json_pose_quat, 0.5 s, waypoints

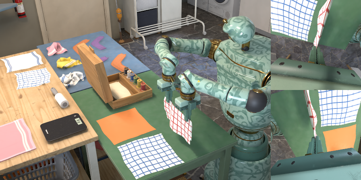R 514 -68 1013, 2 1 -100, 100 1 2, 2. L 521 109 1010, -2 -1 -100, -100 -1 2, 2. Base. Camera 1270 1170 1966, -36 -77 -52, -89 45 -5
{"right": {"position": [0.514, -0.068, 1.013], "rotation": [0.004, 0.704, 0.710, 0.009], "gripper": 0.002}, "left": {"position": [0.521, 0.109, 1.010], "rotation": [0.008, 0.711, -0.703, -0.004], "gripper": 0.002}, "base": [0.000, 0.000, 0.000]}

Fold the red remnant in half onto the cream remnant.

{"right": {"position": [0.515, -0.070, 1.013], "rotation": [0.003, 0.704, 0.710, 0.010], "gripper": 0.003}, "left": {"position": [0.521, 0.107, 1.010], "rotation": [0.007, 0.711, -0.703, -0.005], "gripper": 0.003}, "base": [0.000, -0.071, 0.002]}
